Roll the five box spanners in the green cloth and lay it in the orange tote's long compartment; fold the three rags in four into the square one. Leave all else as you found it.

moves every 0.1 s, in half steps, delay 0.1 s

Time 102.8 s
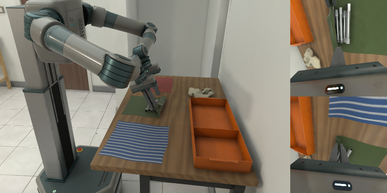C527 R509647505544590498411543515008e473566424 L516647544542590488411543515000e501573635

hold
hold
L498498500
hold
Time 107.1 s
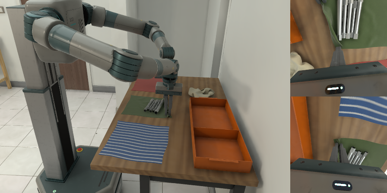C527 R527655502500600503401500517007e480563433 L527654547499600498401500517000e504568628

L498502500
L498502500
R500500498500500500507 L502502500
R502500500 L510502498
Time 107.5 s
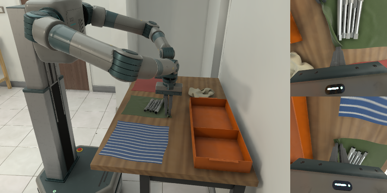C527 R527655502500600503401500517007e480563433 L527654547499600498401500517000e504568628

R504500499500500500508 L516502498
R506498501 L522500497
R506498499500500500505 L524500496
R506500499 L524500496
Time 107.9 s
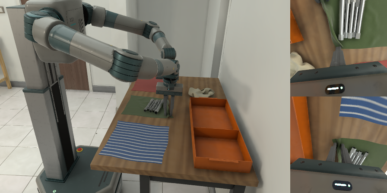C527 R528656502500600503401500517025e480563434 L530655547499600498401500517000e505569627

R506500499500500500505 L524500496
R506502499 L524500496
R506502501500500500505 L524502496
R506502501 L524502496
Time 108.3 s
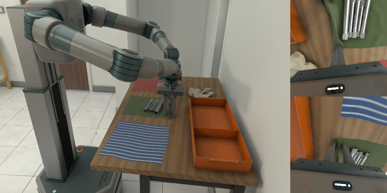C527 R529656502500600503401500517034e480563434 L534655546499600498401500517000e505569625

R506502501500500500505 L524502496
R506502499 L524502496
R506500499500500500505 L524502496
R506500499 L524502496
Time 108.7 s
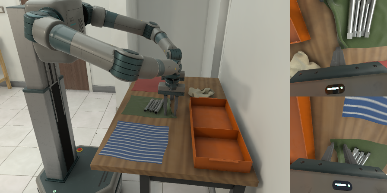C527 R530656502500600503401500517044e480563435 L538656545499600498401500517000e505569623

R506500499 L524502496
R506502501 L522502497
L520502497
hold
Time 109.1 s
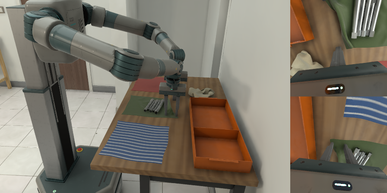C527 R532656502500600503401500517044e481564435 L541656545499600498401499517000e506569621

R500502500 L508502500
hold
hold
hold
